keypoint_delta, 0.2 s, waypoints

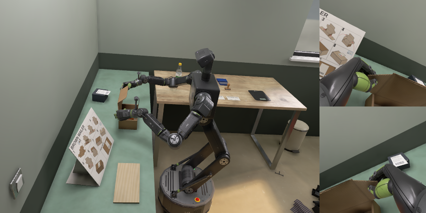R -224 954 1835, -35 47 -81, -92 -1 40, 0, tips 16 38 124, 24 50 124, 4 51 125, -13 53 121, -28 50 110. L -212 952 1515, -40 47 78, 89 1 45, 0, tips 15 -38 124, 22 -50 125, 3 -52 124, -13 -53 122, -28 -50 109. Base. Camera 1130, 5 50 86, 100 -9 0

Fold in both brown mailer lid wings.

R509500496485499506487499509t503529487i496487493m501491495r501496499l501500500 L510501505483498493485498490t504471486i497517491m501507496r501503499l501501500 B500500500
